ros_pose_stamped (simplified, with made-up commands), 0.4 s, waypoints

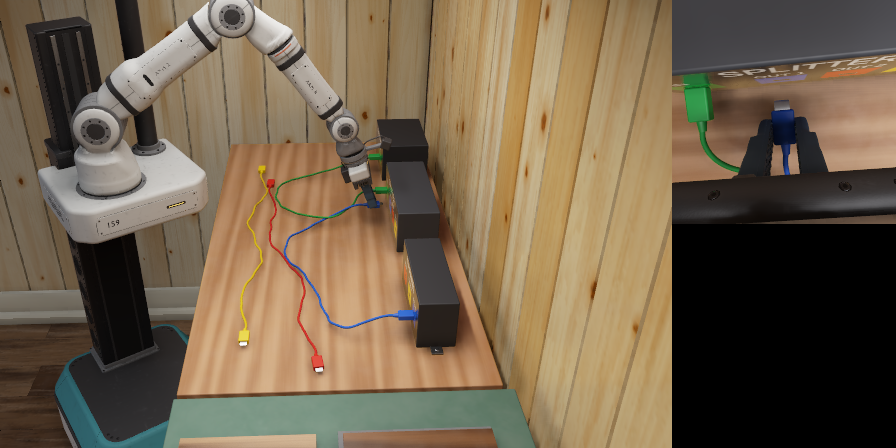R 361 566 58, 18 29 -94, 84 -54 -1, 20. Base. Camera 1619 -412 935, -71 49 -51, 57 82 0
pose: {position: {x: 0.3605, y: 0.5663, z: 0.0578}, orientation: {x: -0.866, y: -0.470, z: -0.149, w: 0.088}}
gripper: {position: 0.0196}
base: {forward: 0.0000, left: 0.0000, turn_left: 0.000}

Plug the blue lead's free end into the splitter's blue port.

pose: {position: {x: 0.3692, y: 0.5777, z: 0.0576}, orientation: {x: -0.866, y: -0.470, z: -0.149, w: 0.088}}
gripper: {position: 0.0000}
base: {forward: 0.0001, left: 0.0000, turn_left: 0.000}
